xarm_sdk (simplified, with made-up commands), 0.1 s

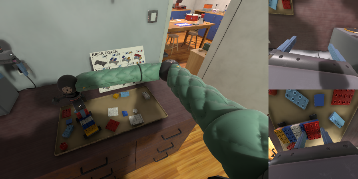R 600 199 73, 0 0 -100, 89 45 0, 50. L 775 520 262, 0 0 -100, 0 100 0, 110. Camera 146 -11 606, 73 -16 -66, -21 -98 1
right.set_servo_cartesian([599.6, 199.2, 73.2, 179.8, -0.1, 117.0])
right.set_gripper_position(383)
left.set_servo_cartesian([775.1, 520.2, 261.7, -180.0, -0.1, -180.0])
left.set_gripper_position(850)

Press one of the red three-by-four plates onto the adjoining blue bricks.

right.set_servo_cartesian([599.2, 199.1, 72.3, 179.9, -0.1, 117.1])
right.set_gripper_position(432)
left.set_servo_cartesian([775.1, 520.3, 261.2, -179.9, -0.2, -180.0])
